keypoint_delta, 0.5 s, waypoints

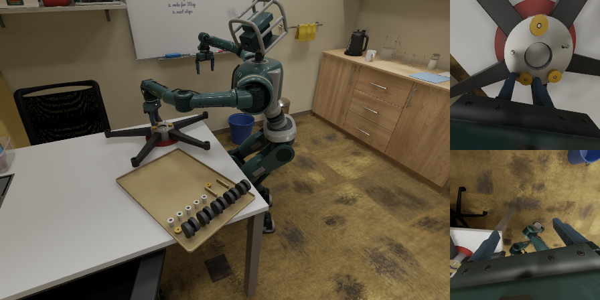R -138 501 1717, -1 100 0, 76 1 66, 110. L -397 646 1246, 0 100 0, -25 0 -97, 36. Base. Camera 733, 0 56 83, 100 1 0

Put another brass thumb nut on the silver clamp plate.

R500500500 L507465479505500501495499503 B500500500
